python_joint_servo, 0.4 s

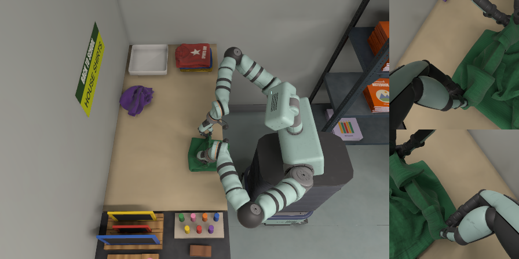R joints 131 62 -92 119 111 -81 101, 508 -63 894, -20 1 -98, 96 19 -20, 2, tips 14 27 105, 16 41 105, 7 41 106. L joints 126 66 -88 118 111 -79 87, 516 82 894, -21 2 -98, -93 32 20, 1, tips 13 -29 106, 18 -43 106, 6 -42 106. Torso joints 92. Base. Camera 555 647 2129, 1 -52 -86, -100 0 -1
right.servo_j([2.290, 1.085, -1.602, 2.076, 1.933, -1.413, 1.754])
right.gripper.move(0.002)
right.move_thumb(0.014, 0.027, 0.105)
right.move_index(0.016, 0.041, 0.105)
right.move_middle(0.007, 0.041, 0.106)
left.servo_j([2.205, 1.159, -1.534, 2.062, 1.942, -1.380, 1.511])
left.gripper.move(0.001)
left.move_thumb(0.013, -0.029, 0.106)
left.move_index(0.018, -0.043, 0.106)
left.move_middle(0.006, -0.042, 0.106)
torso.move(0.092)
base.move(0.000, 0.000, 0.000)

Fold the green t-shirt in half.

right.servo_j([2.287, 1.088, -1.619, 2.196, 1.910, -1.399, 1.867])
right.gripper.move(0.000)
right.move_thumb(0.016, 0.050, 0.096)
right.move_index(0.017, 0.028, 0.099)
right.move_middle(0.004, 0.032, 0.101)
left.servo_j([2.196, 1.187, -1.551, 2.192, 1.914, -1.371, 1.610])
left.gripper.move(0.000)
left.move_thumb(0.016, -0.056, 0.095)
left.move_index(0.016, -0.028, 0.099)
left.move_middle(0.004, -0.033, 0.101)
